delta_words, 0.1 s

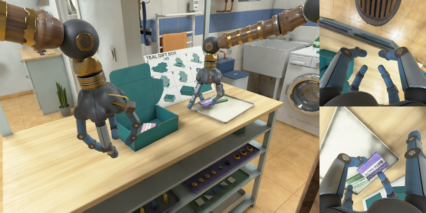R 234 468 999, 0 100 0, -59 0 81, 53, tips 0 -36 178, 129 0 171, 0 37 178, -122 0 175. L -140 341 472, 11 99 8, 13 7 -99, 55, tips 0 37 179, 37 0 179, 0 -38 179, -37 0 179. Base. Camera 1377, -2 44 90, 100 4 0

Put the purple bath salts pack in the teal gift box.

R left 3 up 41 near 3 ccw 1 close 15t500507497i501500500m500490496r501500500 L right 0 tipaway 0 open 1t500500500i500500501m500500500r501500500 B500500500
